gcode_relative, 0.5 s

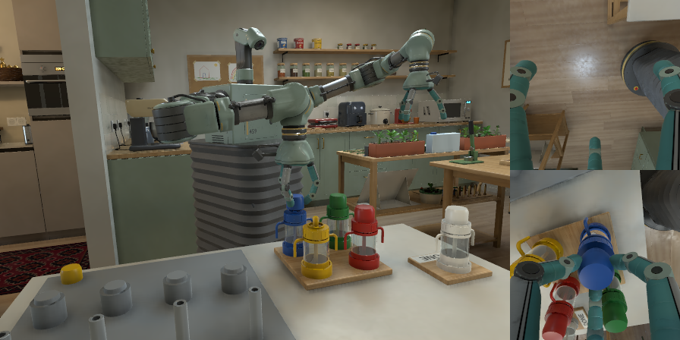R 471 -245 154, 0 0 -100, -27 96 0, 36, tips 0 -25 145, 23 15 145, -22 13 145. L 526 339 336, 0 0 -100, 0 -100 0, 142, tips 0 82 147, 71 -41 147, -71 -41 147. Base. Camera 1006 -870 373, -72 67 -17, 68 73 -4

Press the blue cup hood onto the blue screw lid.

T1 G91 G1 X-1.0 Y0.3 Z-10.5 A0.0 B0.0 C0.0 S21.5
